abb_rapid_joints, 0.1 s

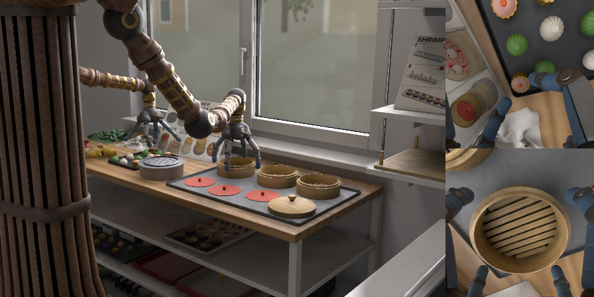R joints 29 33 -44 76 23 -100 -85, 738 -258 59, 0 0 -100, -16 99 0, 186, tips 0 -103 178, 102 0 179, 0 102 179, -102 0 179. L joints 35 61 -87 59 65 -76 44, 809 280 62, 1 -4 -100, -95 -31 0, 46, tips 0 33 179, 146 0 157, 0 -33 178, -144 0 159. Torso joints 491. Base. Camera -1127 -1369 670, 82 52 -25, 53 -85 0
T_ROB_R: MoveAbsJ [29.1,33.0,-44.3,76.2,22.9,-100.1,-84.8], vmax, fine, tool0;
T_ROB_R: g_MoveTo 185.7;
T_ROB_R: Set_thumb [0.0,-102.8,178.5];
T_ROB_R: Set_index [102.4,0.0,178.7];
T_ROB_R: Set_middle [0.0,102.4,178.7];
T_ROB_R: Set_ring [-102.4,0.0,178.7];
T_ROB_L: MoveAbsJ [35.2,61.1,-87.0,59.0,65.2,-76.0,43.6], vmax, fine, tool0;
T_ROB_L: g_MoveTo 46.1;
T_ROB_L: Set_thumb [0.0,32.6,179.2];
T_ROB_L: Set_index [146.0,0.0,157.4];
T_ROB_L: Set_middle [0.0,-33.0,178.5];
T_ROB_L: Set_ring [-144.0,0.0,159.4];
Set_torso [490.5];
Set_base [0.0,0.0,0.0];

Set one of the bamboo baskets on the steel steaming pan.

T_ROB_R: MoveAbsJ [29.0,32.5,-44.5,74.5,22.4,-98.0,-85.2], vmax, fine, tool0;
T_ROB_R: g_MoveTo 185.9;
T_ROB_R: Set_thumb [0.0,-102.7,178.3];
T_ROB_R: Set_index [102.6,0.0,178.4];
T_ROB_R: Set_middle [0.0,102.6,178.4];
T_ROB_R: Set_ring [-102.7,0.0,178.4];
T_ROB_L: Set_thumb [0.0,32.8,179.3];
T_ROB_L: Set_index [146.8,0.0,157.3];
T_ROB_L: Set_middle [0.0,-33.2,178.4];
T_ROB_L: Set_ring [-146.4,0.0,157.2];
